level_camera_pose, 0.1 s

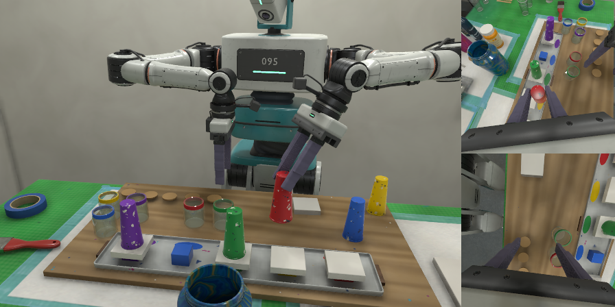R -20 420 910, -1 100 0, -16 0 -99, 93. L 117 341 697, -48 86 -13, -28 -1 96, 38. Base. Camera 562, 0 37 93, 100 0 0
R495605478499600500484500401093 L529585424452586487472499596038 B500500500

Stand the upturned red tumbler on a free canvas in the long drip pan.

R511609479500600500487500401093 L544589416452587486472499596032
